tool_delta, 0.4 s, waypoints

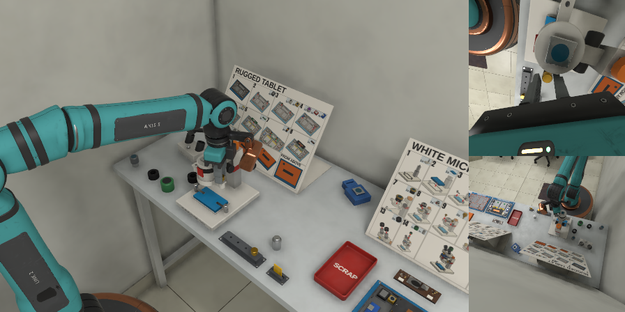R -63 776 891, 0 100 0, 29 0 96, 25. Base. Camera 934, -2 62 78, 100 3 0

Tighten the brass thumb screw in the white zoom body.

R499500499 B500500500
